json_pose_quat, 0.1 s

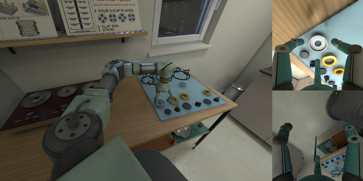R 346 -320 303, 0 0 -100, 0 100 0, 142, tips 0 -82 147, 71 41 147, -71 41 147. L 524 340 67, 0 0 -100, 40 92 0, 83, tips 0 50 147, 43 -25 146, -43 -25 147. Base. Head 50 40. Camera 80 65 560, 48 59 -65, 77 -64 0
{"right": {"position": [0.346, -0.320, 0.303], "rotation": [0.002, 0.000, -1.000, 0.000], "gripper": 0.142, "thumb": [0.000, -0.082, 0.147], "index": [0.071, 0.041, 0.147], "middle": [-0.071, 0.041, 0.147]}, "left": {"position": [0.524, 0.340, 0.067], "rotation": [0.002, -0.204, -0.979, 0.001], "gripper": 0.083, "thumb": [0.000, 0.050, 0.147], "index": [0.043, -0.025, 0.146], "middle": [-0.043, -0.025, 0.147]}, "base": [0.000, 0.000, 0.000], "head": [0.881, 0.700]}

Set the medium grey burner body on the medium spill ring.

{"right": {"rotation": [0.001, 0.000, -1.000, 0.001]}, "left": {"position": [0.527, 0.337, 0.066], "rotation": [0.000, -0.204, -0.979, 0.001], "gripper": 0.084, "index": [0.043, -0.025, 0.147]}}
